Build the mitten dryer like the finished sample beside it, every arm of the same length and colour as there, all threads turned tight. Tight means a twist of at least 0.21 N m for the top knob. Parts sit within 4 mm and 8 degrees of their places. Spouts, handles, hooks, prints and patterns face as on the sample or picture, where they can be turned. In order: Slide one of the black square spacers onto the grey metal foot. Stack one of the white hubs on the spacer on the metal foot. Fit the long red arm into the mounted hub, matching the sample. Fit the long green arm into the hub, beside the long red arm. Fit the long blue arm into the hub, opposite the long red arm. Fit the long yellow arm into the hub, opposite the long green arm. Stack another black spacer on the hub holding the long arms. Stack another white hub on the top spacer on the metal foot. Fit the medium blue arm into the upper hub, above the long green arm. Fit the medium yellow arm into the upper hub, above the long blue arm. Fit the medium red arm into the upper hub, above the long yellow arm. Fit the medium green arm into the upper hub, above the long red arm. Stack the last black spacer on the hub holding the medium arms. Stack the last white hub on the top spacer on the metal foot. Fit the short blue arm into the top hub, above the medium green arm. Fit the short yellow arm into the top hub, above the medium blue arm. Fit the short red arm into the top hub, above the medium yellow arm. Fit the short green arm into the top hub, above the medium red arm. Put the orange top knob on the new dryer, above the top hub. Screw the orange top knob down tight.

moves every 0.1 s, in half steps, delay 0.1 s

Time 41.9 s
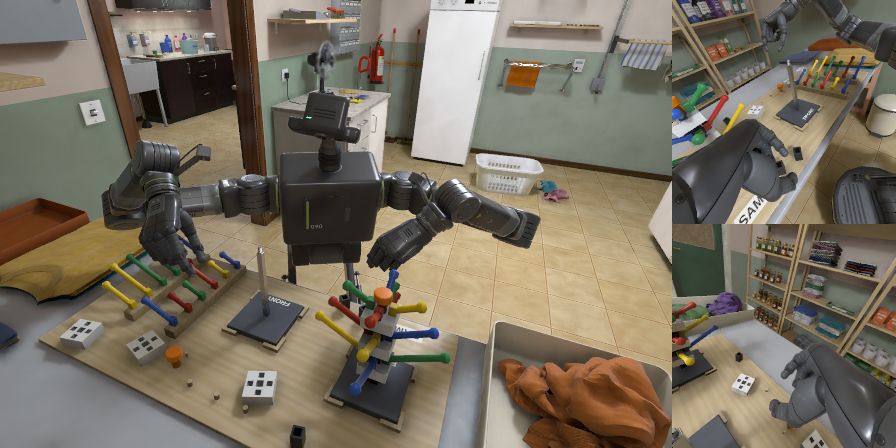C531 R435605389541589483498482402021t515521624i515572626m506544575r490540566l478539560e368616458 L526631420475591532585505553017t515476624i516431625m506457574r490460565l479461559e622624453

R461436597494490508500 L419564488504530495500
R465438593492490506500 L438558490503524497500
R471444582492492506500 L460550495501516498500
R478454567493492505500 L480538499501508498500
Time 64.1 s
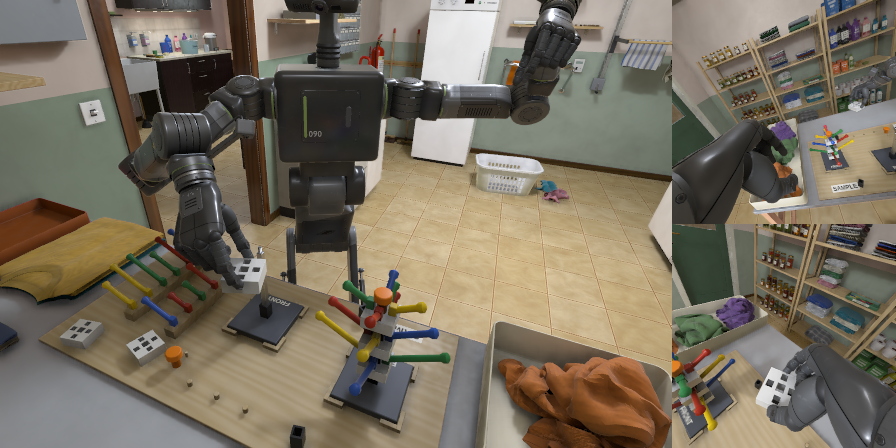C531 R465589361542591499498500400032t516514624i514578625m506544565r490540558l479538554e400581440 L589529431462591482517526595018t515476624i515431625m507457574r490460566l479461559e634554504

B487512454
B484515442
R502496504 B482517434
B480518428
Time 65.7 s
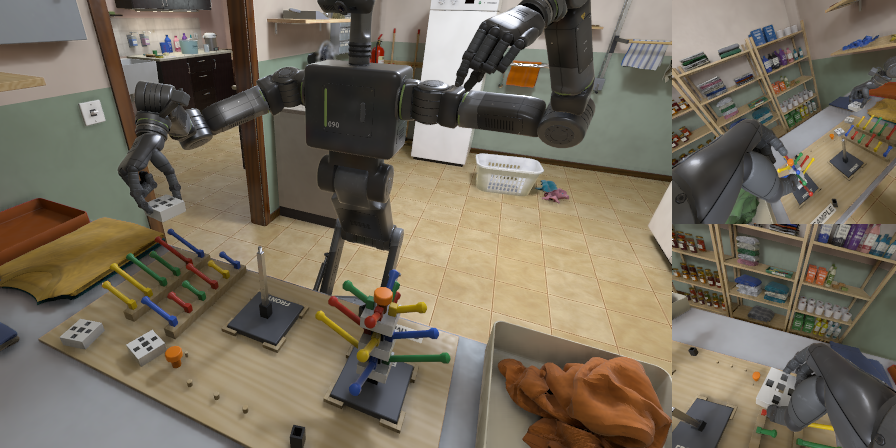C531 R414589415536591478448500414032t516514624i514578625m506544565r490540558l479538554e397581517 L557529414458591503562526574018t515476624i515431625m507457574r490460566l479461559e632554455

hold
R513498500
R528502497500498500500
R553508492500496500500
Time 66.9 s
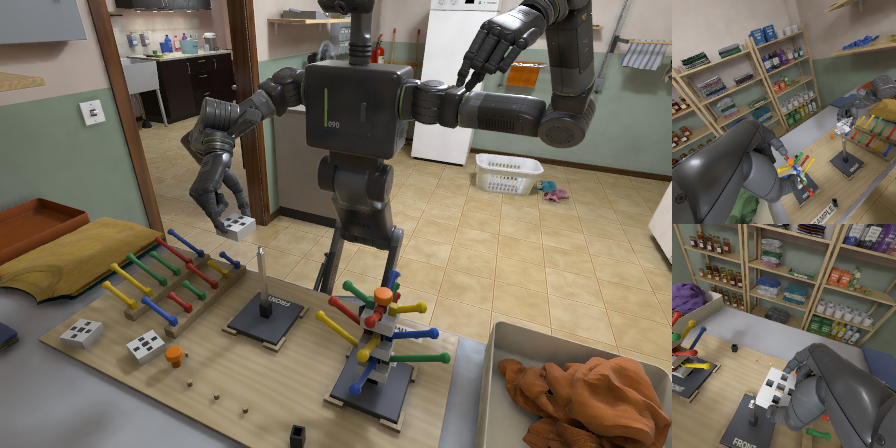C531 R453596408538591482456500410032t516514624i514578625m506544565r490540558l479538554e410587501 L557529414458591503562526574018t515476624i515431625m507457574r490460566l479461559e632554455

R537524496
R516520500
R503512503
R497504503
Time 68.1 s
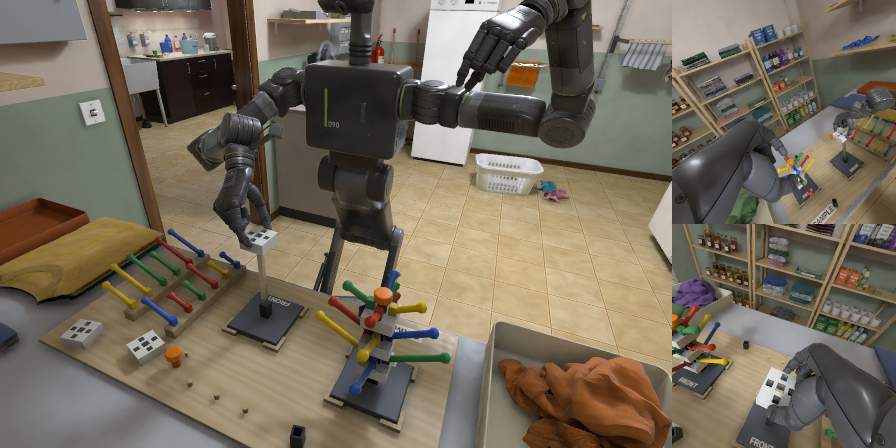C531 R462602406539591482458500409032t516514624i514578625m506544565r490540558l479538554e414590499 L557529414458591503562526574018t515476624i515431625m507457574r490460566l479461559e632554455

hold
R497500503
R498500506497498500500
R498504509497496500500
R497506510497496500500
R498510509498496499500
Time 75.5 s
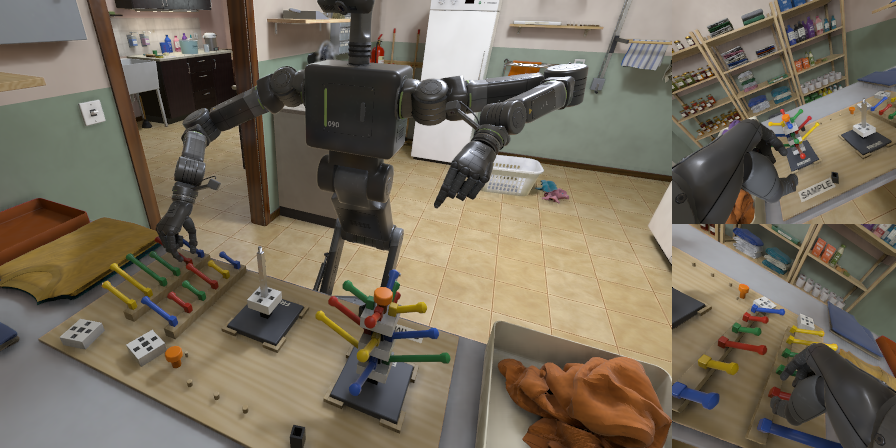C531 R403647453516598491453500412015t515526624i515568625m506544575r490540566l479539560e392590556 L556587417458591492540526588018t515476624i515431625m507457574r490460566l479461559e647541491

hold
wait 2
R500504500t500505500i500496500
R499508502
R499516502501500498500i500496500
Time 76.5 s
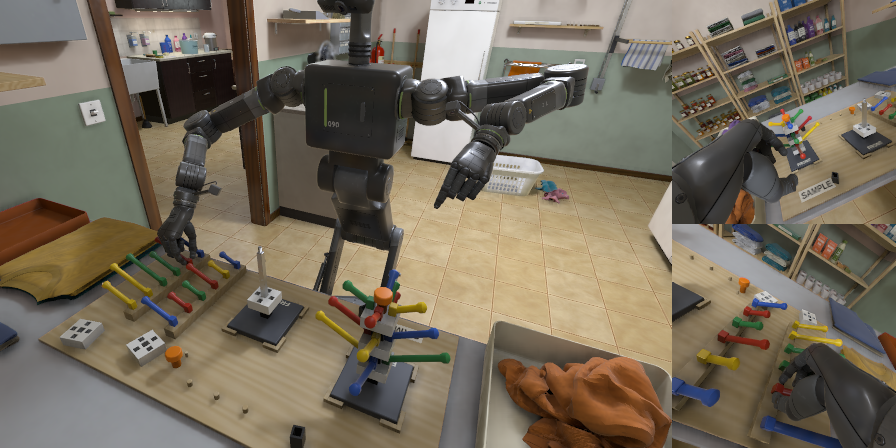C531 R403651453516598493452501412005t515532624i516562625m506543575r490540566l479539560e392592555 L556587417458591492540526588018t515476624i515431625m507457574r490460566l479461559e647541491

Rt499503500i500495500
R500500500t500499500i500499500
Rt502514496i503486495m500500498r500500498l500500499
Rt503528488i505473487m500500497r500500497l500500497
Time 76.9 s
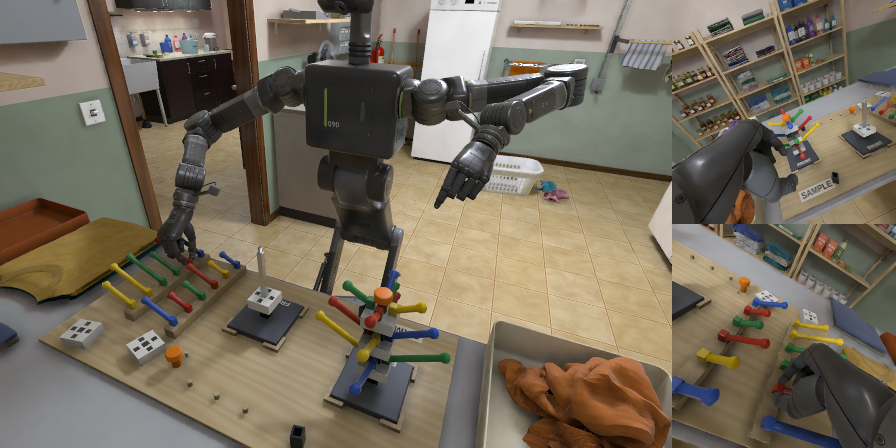C531 R403652453516598493453501412004t515533624i516560626m506543575r490540566l479539560e392592555 L556587417458591492540526588018t515476624i515431625m507457574r490460566l479461559e647541491

Rt505538480i507464479l501500497
Rm500500497r500500497
Rt505536481i507464478m500500497r500500497l501501497
Ri507463478m500500497
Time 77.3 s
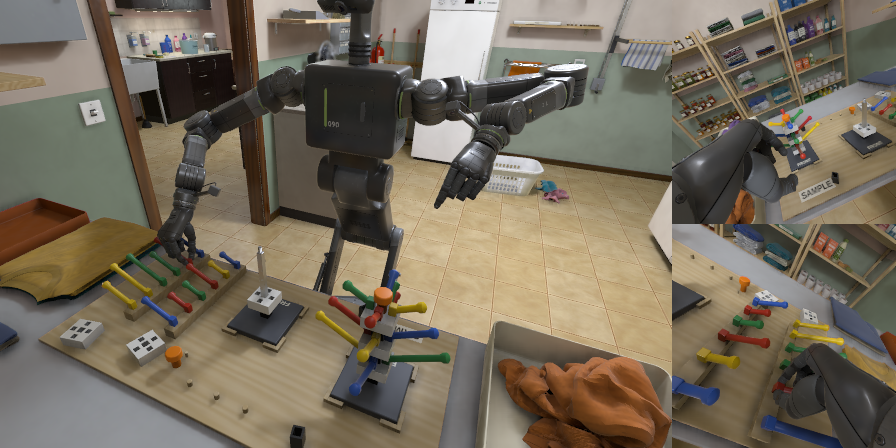C531 R403652453516598493453501412000t515536623i517558625m506544571r490540563l479539557e392592555 L556587417458591492540526588018t515476624i515431625m507457574r490460566l479461559e647541491

Rl501499498
hold
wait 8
R500494500
R500486500
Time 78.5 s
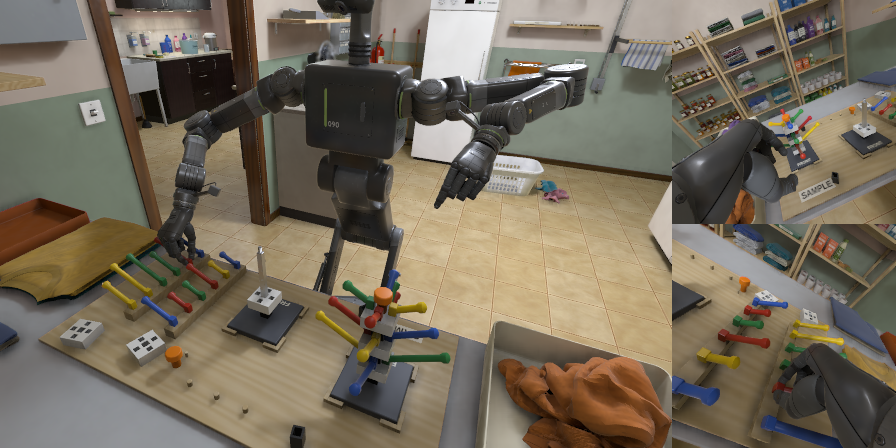C531 R403652453516598493453501412000t515536624i516558625m506544569r490540561l479539555e392592555 L556587417458591492540526588018t515476624i515431625m507457574r490460566l479461559e647541491

R500474500
R501464498500502500500e491480498
R511454496500508500500
R526448493500516500500
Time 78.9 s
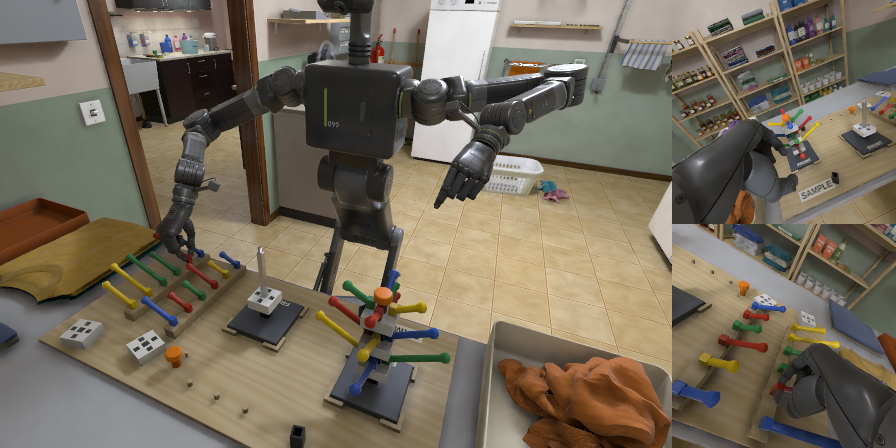C531 R403647453516598492452501412000t515536624i516558625m506544569r490540561l479539555e391590555 L556587417458591492540526588018t515476624i515431625m507457574r490460566l479461559e647541491

R550446487502530501500
R572444479502542501500
R590442473502552501500
R599442471502560501500
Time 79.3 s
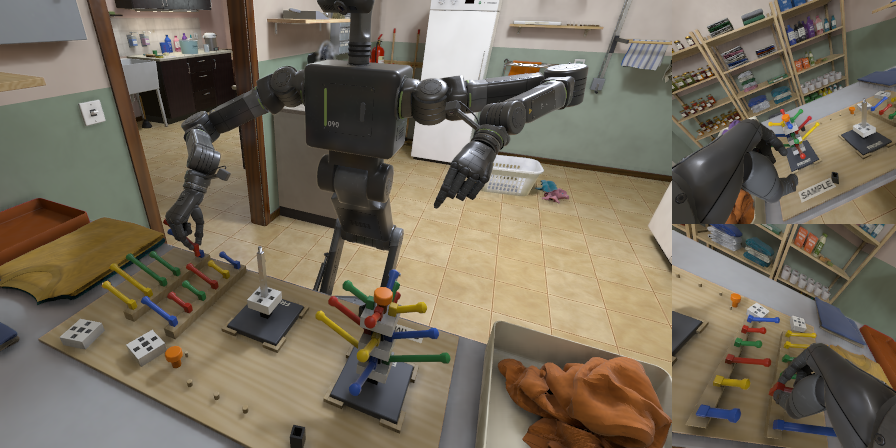C531 R412637451514598490436501423000t515536624i516558625m506544569r490540561l479539555e393592549 L556587417458591492540526588018t515476624i515431625m507457574r490460566l479461559e647541491

R604442469502564501500
R604444469502562501500e571524348
R586454475502548501500e537456364
R568464481502538501500e500386383
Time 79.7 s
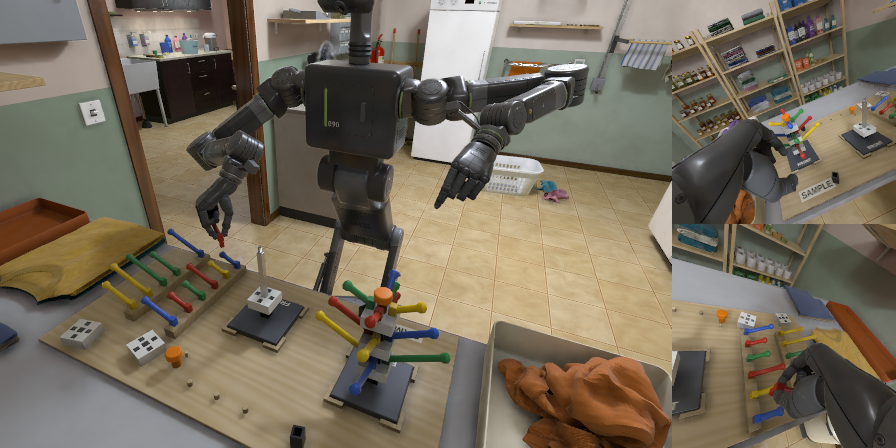C531 R432625445508599485410501456000t515536624i516558625m506544569r490540561l479539555e404601523 L556587417458591492540526588018t515476624i515431625m507457574r490460566l479461559e647541491

R547472487503532500500e492358403
R543472489503532500500e511366411
R558470480503540500500e546372400
R576468467503552500500e582376391
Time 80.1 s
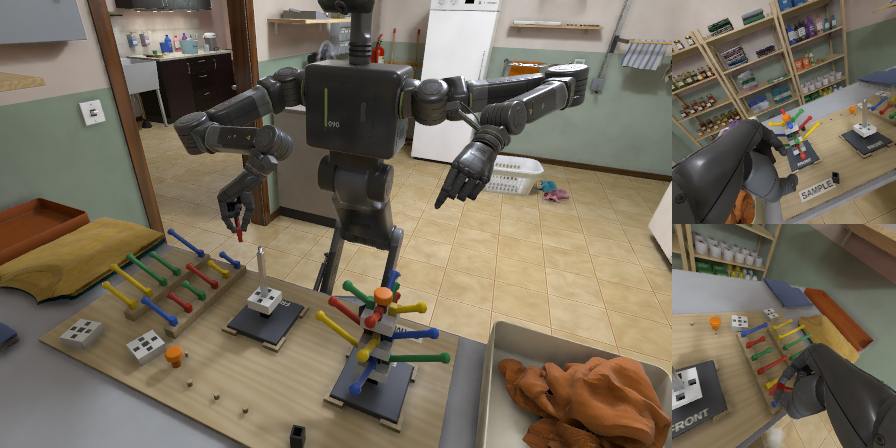C531 R444619441504599484402500480000t515536624i516558625m506544569r490540561l479539555e405577502 L556587417458591492540526588018t515476624i515431625m507457574r490460566l479461559e647541491

R578484450503556500500e608408397
R568506437503556500500e617442415
R549534429503550500500e613470435
R534548421501544498500
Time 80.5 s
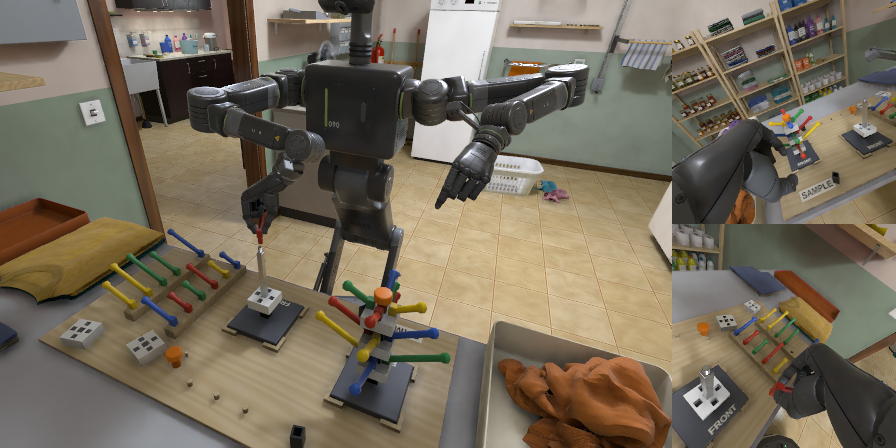C531 R459616432497599486402500517000t515536624i516558625m506544569r490540561l479539555e425558481 L557588417458591492540526588018t515476624i515431625m507457574r490460566l479461559e647541491

R521554424500536497500e600548463
R515556435498530499500e597564474
R505546453500518500500e574556489
R497534469500508500500e552540494
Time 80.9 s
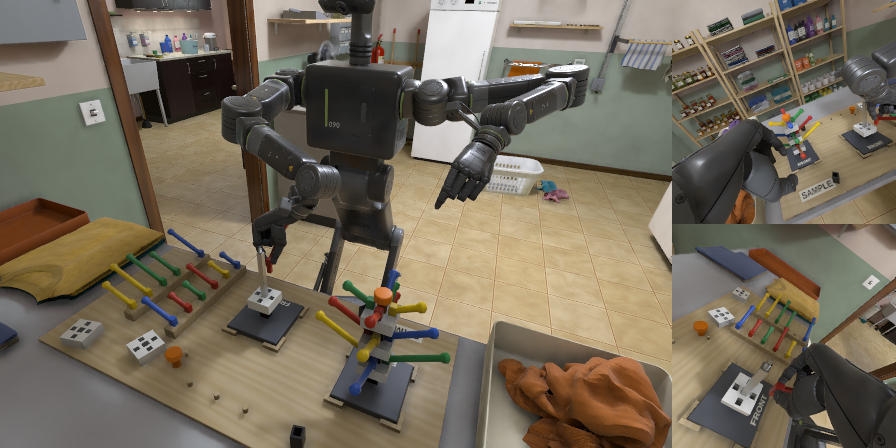C531 R465627417494599488410500544000t515536624i516558625m506544569r490540561l479539555e447564473 L556588417458591492540526588018t515476624i515431625m507457574r490460566l479461559e647542491

R491524485
R492516491
hold
hold
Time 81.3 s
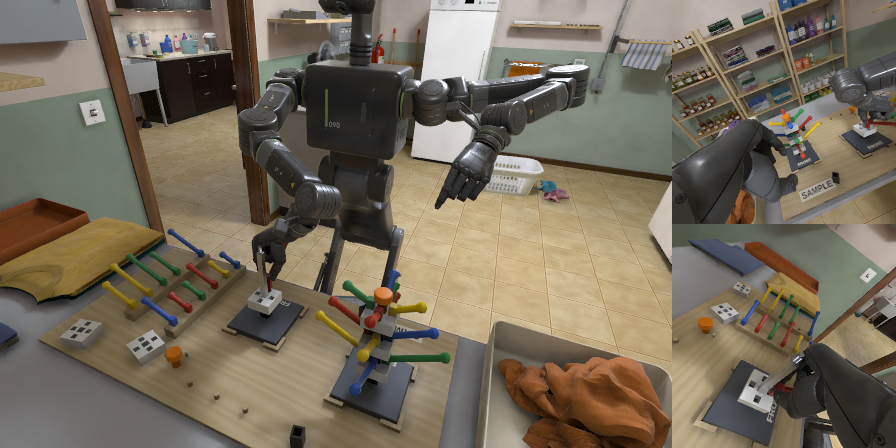C531 R465632412493599488412500547000t515536624i516558625m506544569r490540561l479539555e454569472 L556587417458591492540526588018t515476624i515431625m507457574r490460566l479461559e647542491

hold
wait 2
R497498503
R498498506500502500500
hold
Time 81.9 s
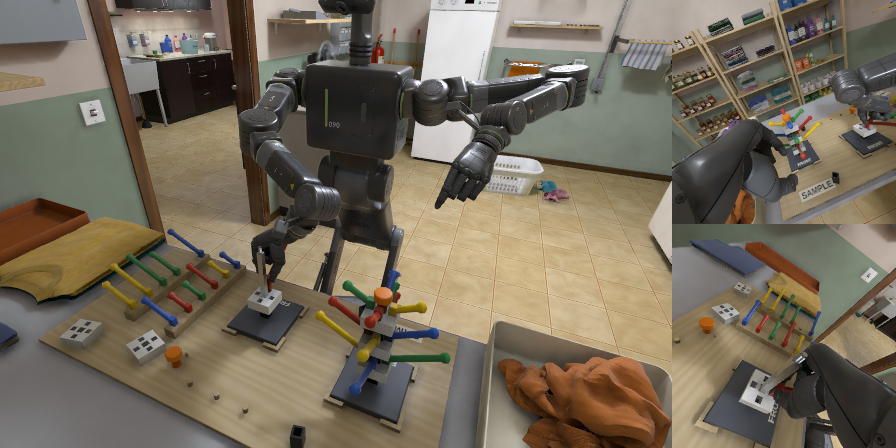C531 R465633411493599488412500547000t515536624i516558625m506544569r490540561l479539555e454570473 L556587417458591492540526588018t515476624i515431625m507457574r490460566l479461559e647542491

hold
hold
R499500502
R500502503500504503500
R501506506499508504500
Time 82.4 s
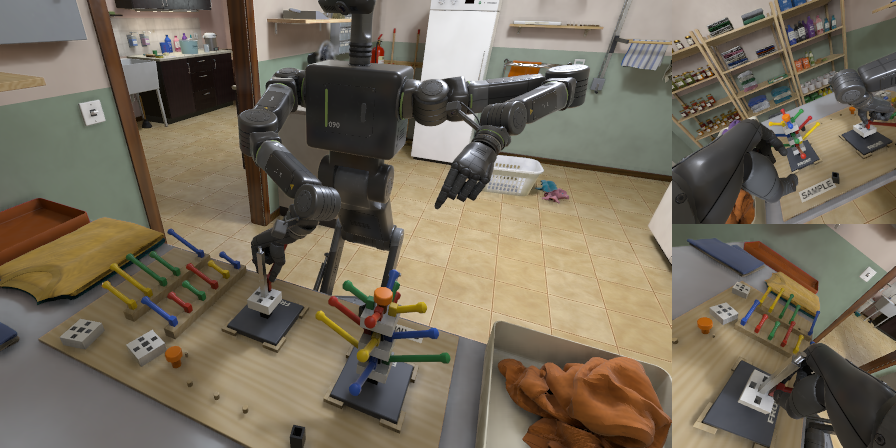C531 R465633412493599488412499548000t515536624i516558625m506544569r490540561l479539555e454570473 L556587417458591492540526588018t515476624i515431625m507457574r490460566l479461559e647542491

R499506504
R497506503
R499506502
R499510502
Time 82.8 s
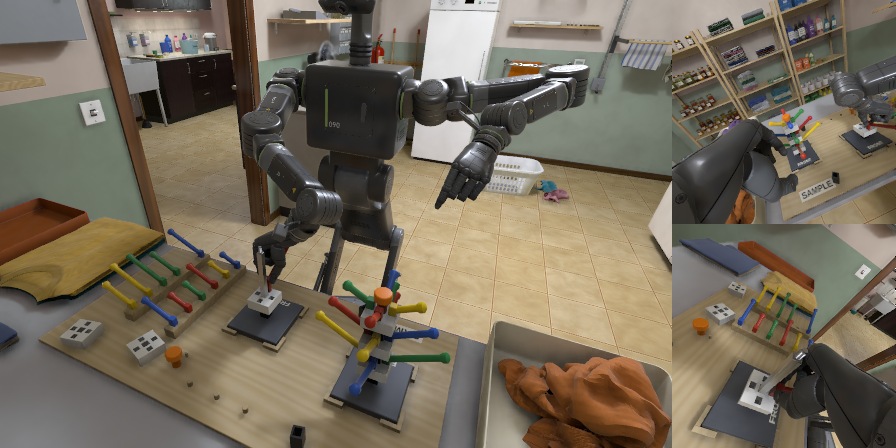C531 R465635412491599488414498551000t515536624i516558625m506544569r490540561l479539555e456571472 L556587417458591492540526588018t515476624i515431625m507457574r490460566l479461559e647542491

R499510502
R499512502
R499514502
R499516502
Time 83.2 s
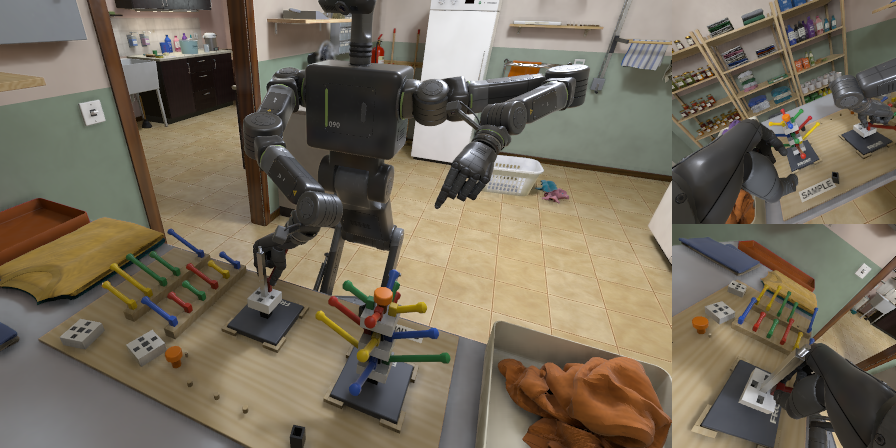C531 R465636412491599488414498551000t515536623i516558625m506544569r490540561l479539555e457572473 L557587417458591492540526588018t515476624i515431625m507457574r490460566l479461559e647542491

R499516502
R497518500e510520503
R497518500
R499518502
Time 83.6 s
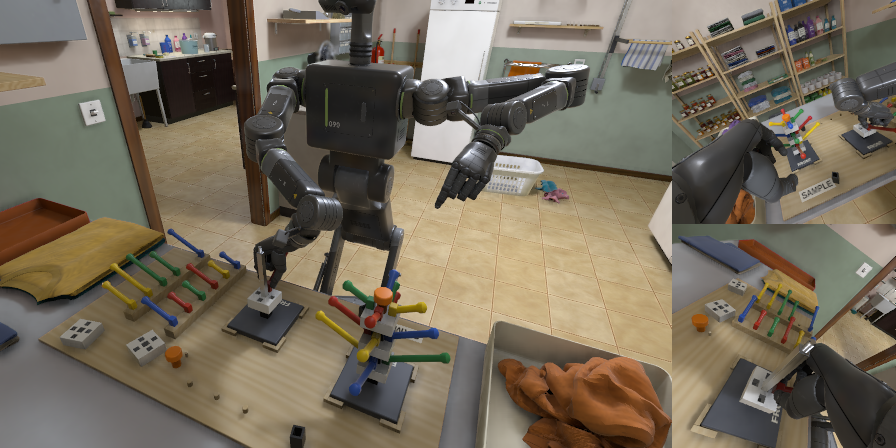C531 R465638412491599488414498551000t515536623i516558625m506544569r490540561l479539555e457574473 L557587417458591492540526588018t515476624i515431625m507457574r490460566l479461559e647541491

R497518500
R497518500
R497500500
hold
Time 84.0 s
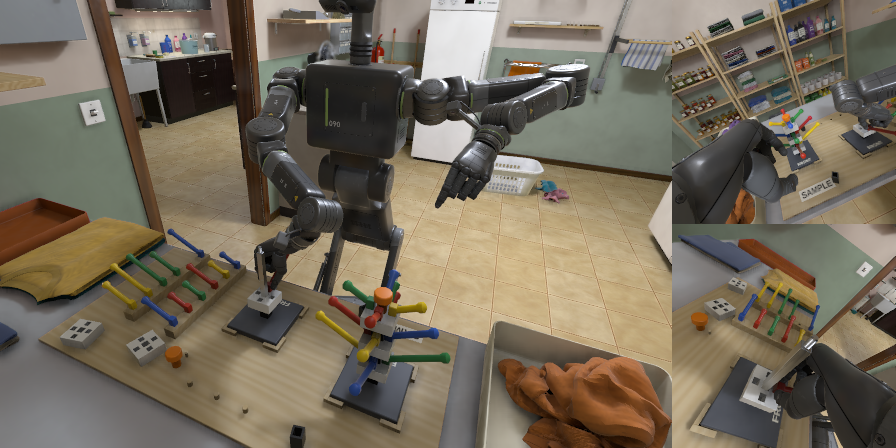C531 R465639413490599488414498551000t514537623i516558625m506544569r490540561l479539555e458575473 L557587417458590492540526588018t515476624i515431625m507457574r490460566l479461559e647541491

hold
hold
hold
hold
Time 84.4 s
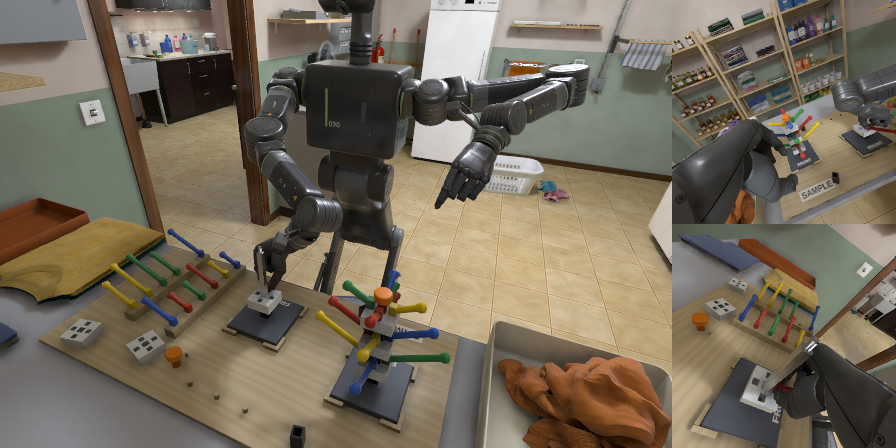C531 R465639412491599488414498551000t515536623i516558625m506544569r490540561l479539555e457575473 L556587417458591492540526588018t515476624i515431625m507457574r490460566l479461559e647541491

hold
R498500499t504529486i505469484l500499500
Rt502512496i502487496
Rt500499500i500501500l500501500
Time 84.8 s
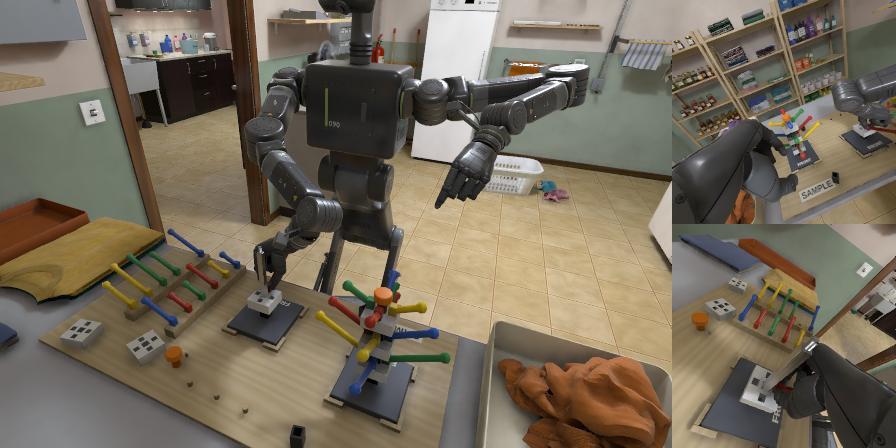C531 R465639412491599488414498551000t515536623i517558625m506544569r490540561l479538555e458575473 L556587417458591492540526588018t515476624i515431625m507457574r490460566l479461559e647541491

R499500502l500501500
Rt500498500i499501500
Rt500498500i499501500
R499496502t500495500i499505500m500500501r500500501
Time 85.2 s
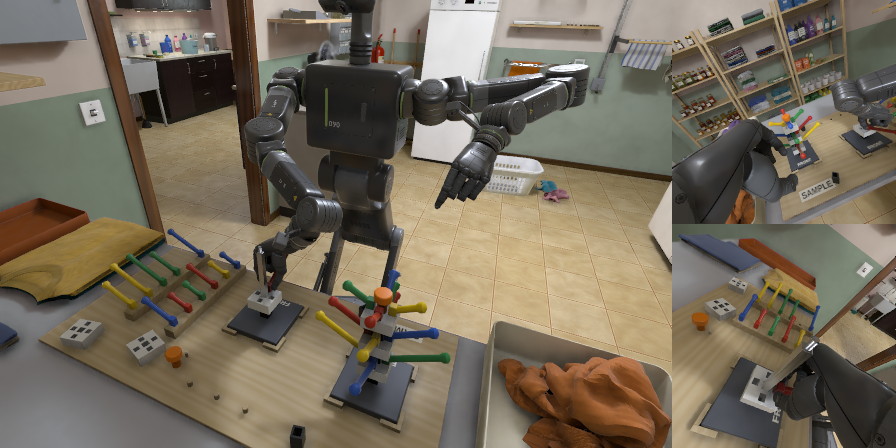C531 R465639412491599488414498551004t514534624i516561626m506544569r490540561l479539555e458575473 L556587417458591492540526588018t515476624i515431625m507457574r490460566l479461559e647541491

R500490503t501491500i500509499m500500502r500500502l501500502
R502478507t501493500i500507499m500499503l500500503
R501466511500498500500m500499503r500500502
R499458514500492500500i499500500m500500502r500500502l500500503
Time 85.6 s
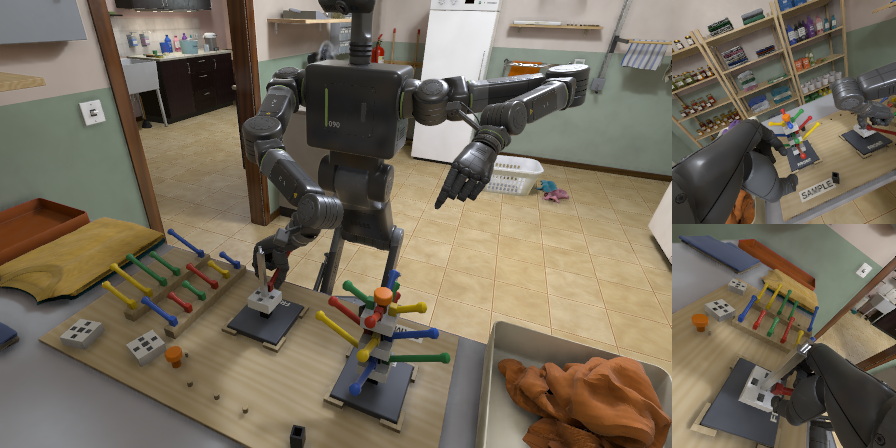C531 R465636413491599488414498550015t515526624i516568625m507543571r490540563l479539557e457574473 L556587417458591492540526588018t515476624i515431625m507457574r490460566l479461559e647541491

R499456517500482500500t500500501m500500502r500500502
R493456518500464500500m500501502r500500502
R489460517501448498500r500500502
R480466512501434498500e417460522
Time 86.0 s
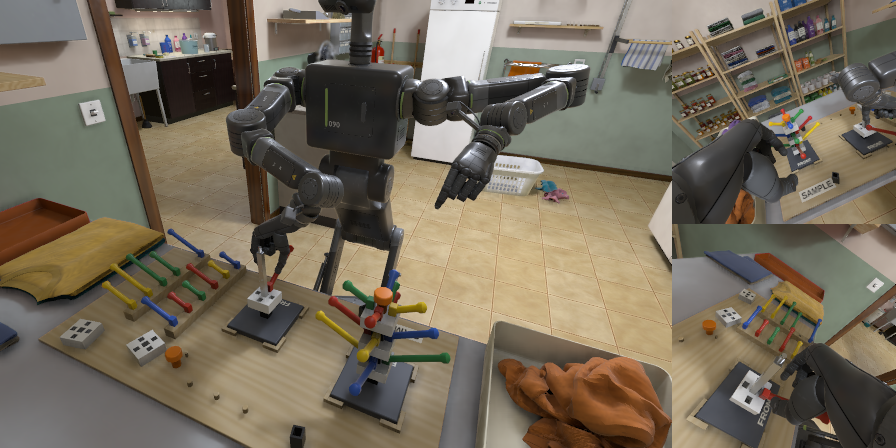C531 R465628416493599486406498534015t515525625i515568625m507543573r490540565l479539559e447570474 L556587417458591492540526588018t515476624i515431625m507457574r490460566l479461559e647541491

R476472507500424500500e415456528
R475474502500420500500e418462533
R474478500500420500500e420468540
R467480496498424499500e419470547
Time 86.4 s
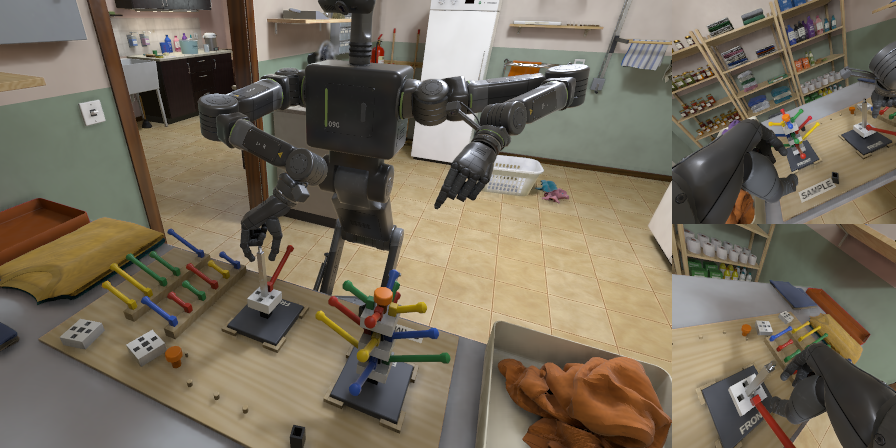C531 R461622416501599485402498481015t515526625i515568625m507544574r490540566l479539559e429562480 L556587417458591492540526588018t515476624i515431625m507457574r490460566l479461559e647541491

R459490500498430499500e419476555
R442500507498440499500e419486563
R426510514500452500500e424496570
R408520520500466497500e426504577
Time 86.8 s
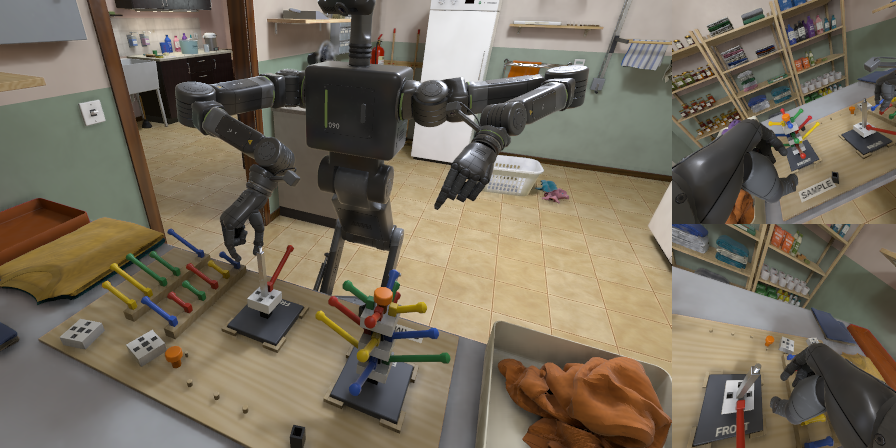C531 R451621417508599487422498438015t515526625i515568625m507544574r490540566l479539559e413557491 L556587417458591492540526588018t515476624i515431625m507457574r490460566l479461559e647542491

R397534527500476497500e434510580
R389540530500480497500e440514582 Le498508499
R391532529498480499500e448510582
R391542532500482497500e455516580
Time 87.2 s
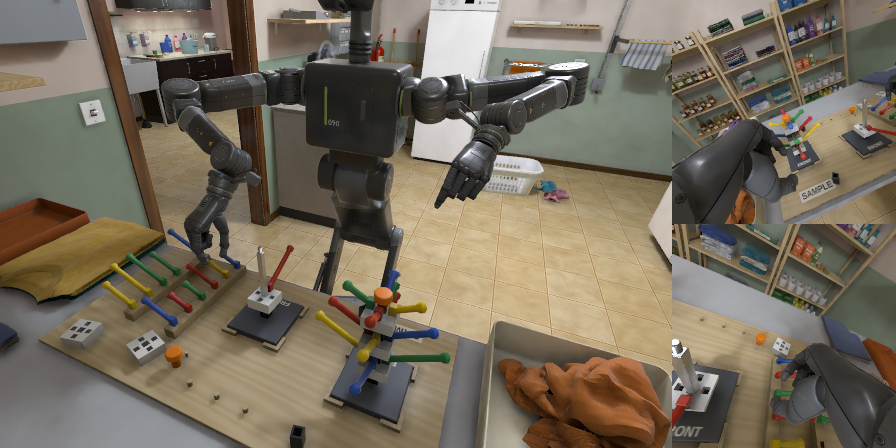C531 R430628421512599489434499425015t515526625i515568625m507544574r490540566l479539559e398558507 L556587417458591492540526588018t515476624i515431625m507457574r490460566l479461559e647541491

R391536529500482497500e464508572
R389538530500482497500e471508567
R393536529498482499500e478502555
R405540528498484499500
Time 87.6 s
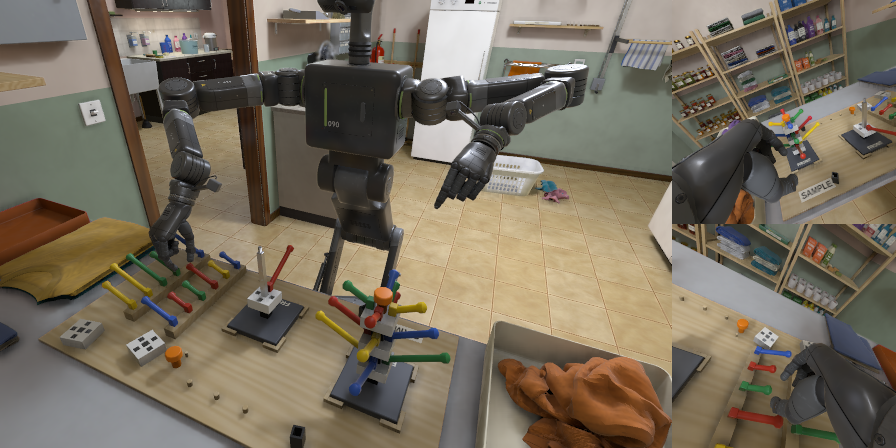C531 R408636428515598491445500417015t515526625i515568625m507544574r490540566l479539559e391561522 L556587417458591492540526588018t515476624i515431625m507457574r490460566l479461559e647542491

R421542520500486500500
R447540514500490500500
R470536509500494500500
R486528504
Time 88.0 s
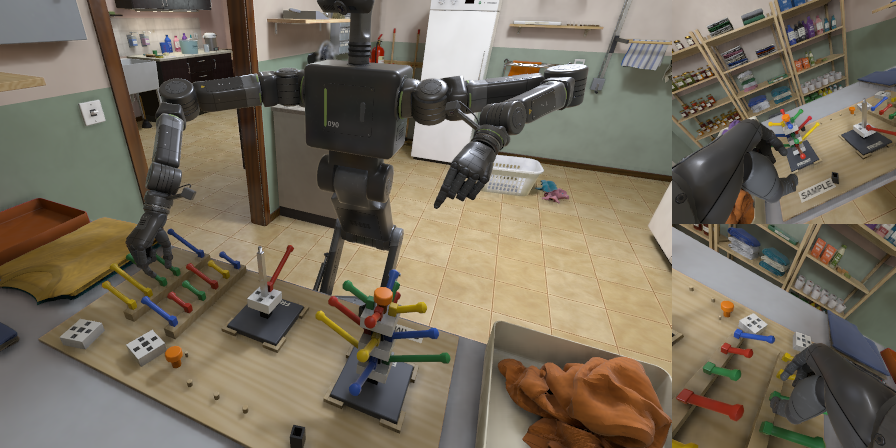C531 R394644431516598492453501412015t515526625i515568625m507544574r490540566l479539559e389563527 L556587417458591492540526588018t515476624i515431625m507457574r490460566l479461559e647542491

R496520502
hold
hold
hold
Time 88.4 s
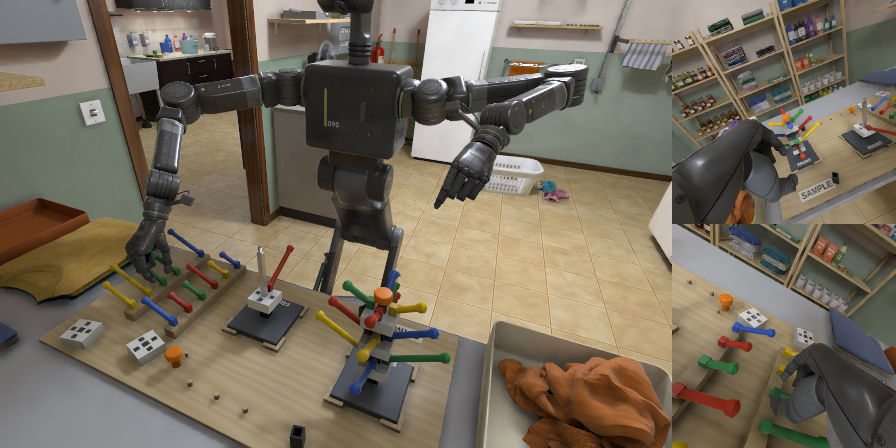C531 R393648432516598492453501412015t515526625i515568625m507544574r490540566l479539559e389565527 L556587417458591492540526588018t515476624i515431625m507457574r490460566l479461559e647542491

hold
R500500500
R501500498
hold
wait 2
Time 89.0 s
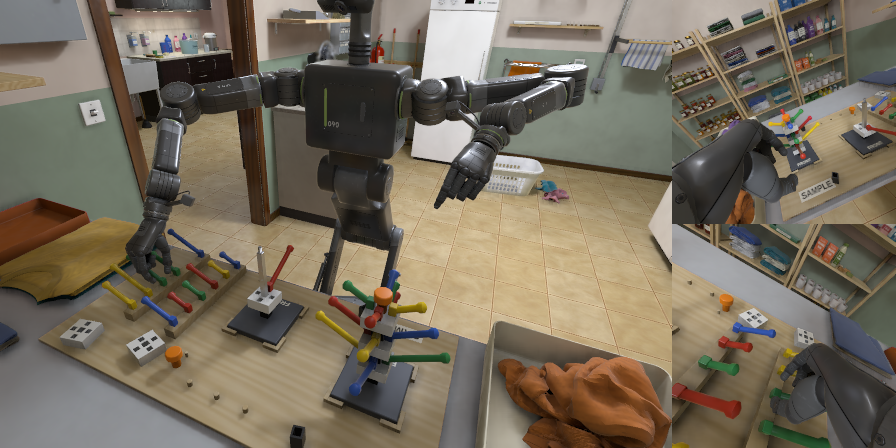C531 R393648431516598492453501412015t515526625i515568625m507544574r490540566l479539559e389565527 L556587417458591492540526588018t515476624i515431625m507457574r490460566l479461559e647542491

R500502503t500506500i500496501
R499506504
R499512504t500506500i500495500
R499516504503500500500t500505500i501493500
R499514504t500505500i501493500
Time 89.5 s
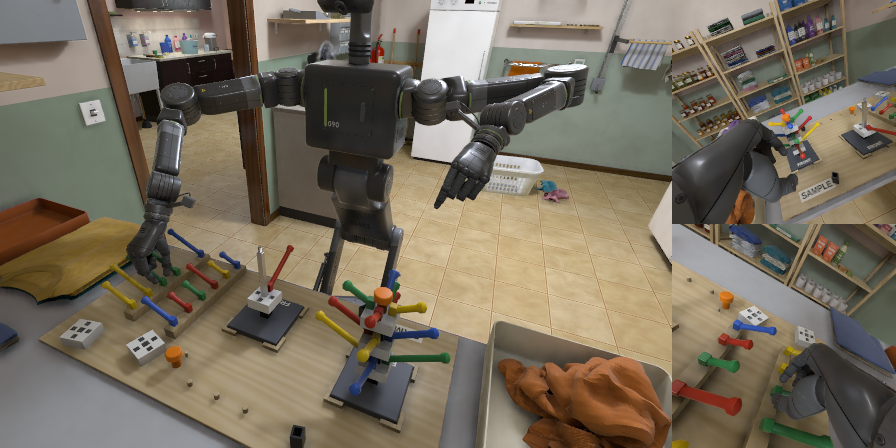C531 R393650432516598492453501412007t515532625i515564626m507544574r490540566l479539559e389566527 L556587417458591492540526588018t515476624i515431625m507457574r490460566l479461559e647542491

R499510504t500505500i501494500
R499504502500502500500t500502499i500497499
R499502502t501515494i503483493m500500499r500500499l500501499
Rt503529486i506470485m500500497r500500497l501501498
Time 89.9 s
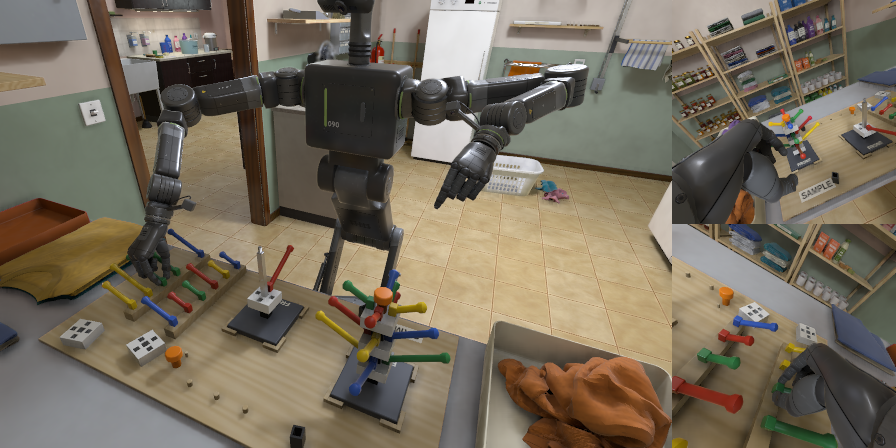C531 R393652432516598493452502412003t515534625i516560626m507544574r490540566l479539559e389567526 L556587417458591492540526588018t515476624i515431625m507457574r490460566l479461559e647542491

Rt505539479i508462478l501501497
Rm500500497r500500497
Rm500500497r500500497l500500498
Rt505537480m500500497r500500497l500500498
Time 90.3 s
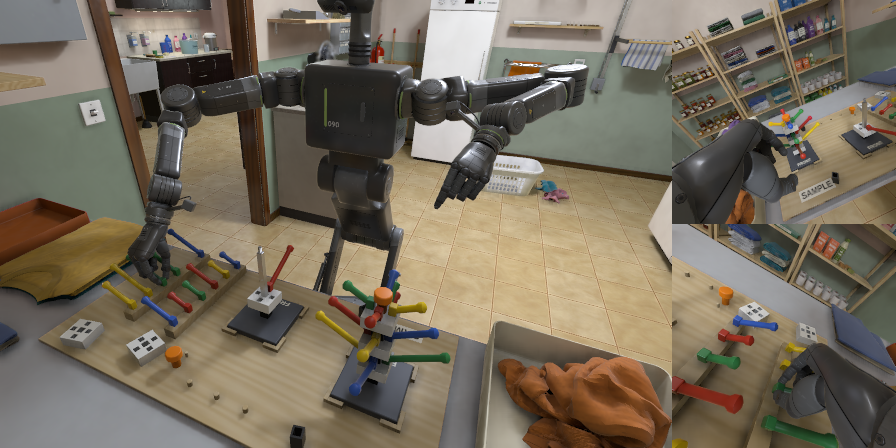C531 R393652432516598493452502412000t515536624i516558625m507544571r490540563l479540556e389567526 L556587417458591492540526588018t515476624i515431625m507457574r490460566l479461559e647542491

Rm500500497r500500497l500500498
hold
Rm500500498r500501498l502498500
hold
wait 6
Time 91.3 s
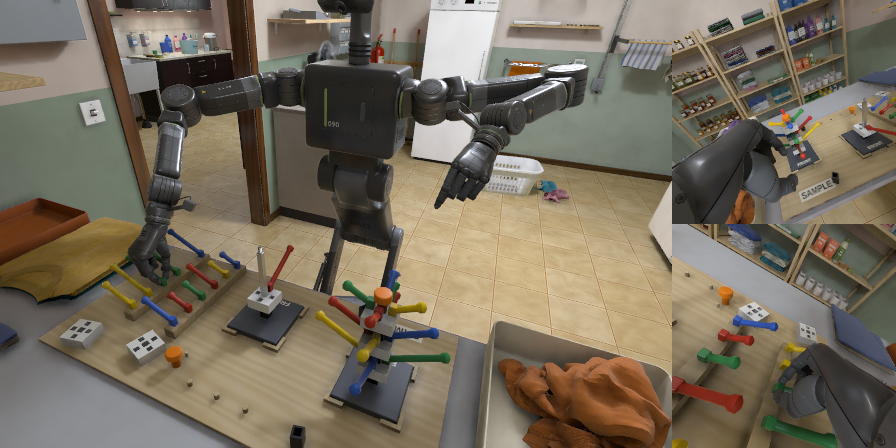C531 R393652432516598493452502412000t515536624i516558625m507544567r490541559l480538555e389567526 L556587417458591492540526588018t515476624i515431625m507457574r490460566l479461559e647542491

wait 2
R499494502
R499488502
R499476502
R502466501
R507458498e496476505
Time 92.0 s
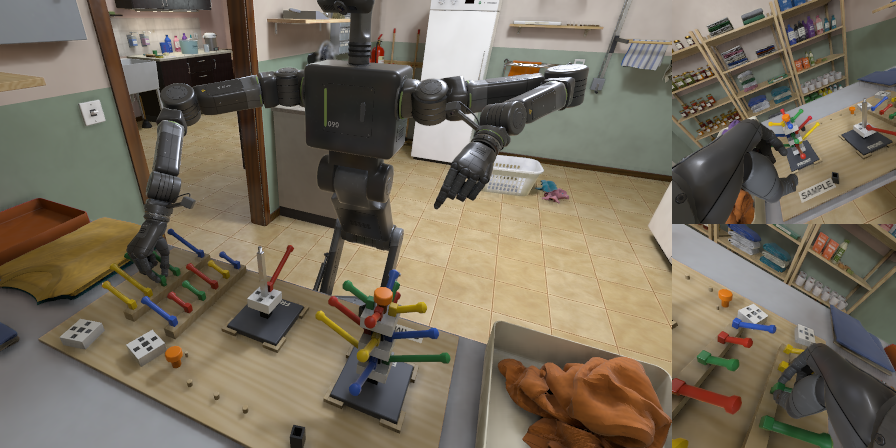C531 R393649433516598493452502412000t515536624i516558625m507544567r490541559l480538555e389566527 L556587417458591492540526588018t515476624i515431625m507457574r490460566l479461559e647542491

R517454496e497474500
R530450489
R549450481
R569452476
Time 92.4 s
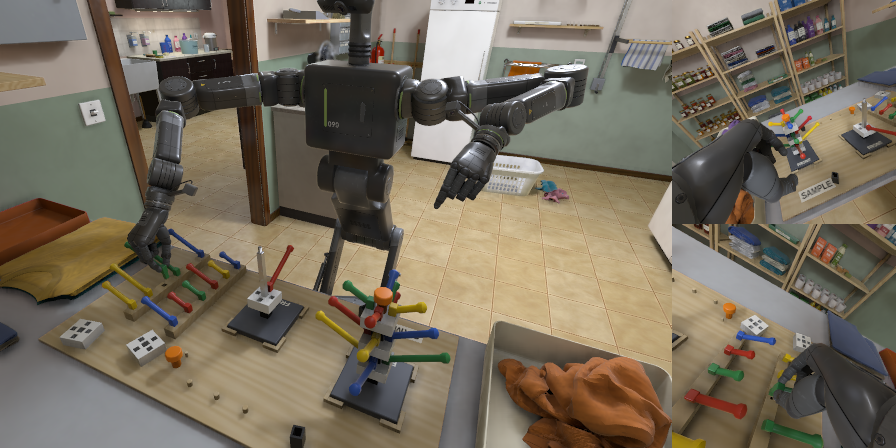C531 R397640431516598493452502412000t515536624i516558625m507544567r490541559l480538555e388561528 L556587417458591492540526588018t515476624i515431625m507457574r490460566l479461559e647542491

R581458481
R589468493e508490478
R592482508e506490484
R584494520
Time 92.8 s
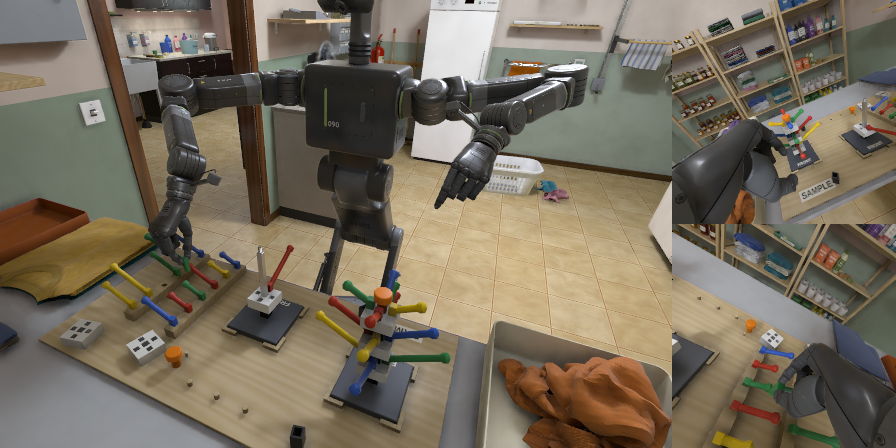C531 R414632428516598493452502412000t515536624i516558625m507544567r490541559l480538555e390559523 L556587417458591492540526588018t515476624i515431625m507457574r490460566l479461559e647542491

R571502527
R551502524
R533502517
R515502510
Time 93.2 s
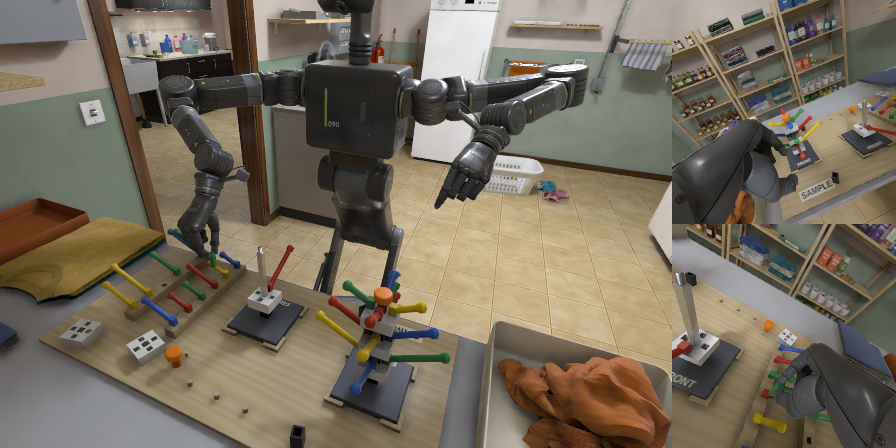C531 R428632433516598493452501412000t515536624i516558625m507544567r490541559l480538555e390559521 L556587417458591492540526588018t515476624i515431625m507457574r490460566l479461559e647542491

hold
hold
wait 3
R497500500
hold
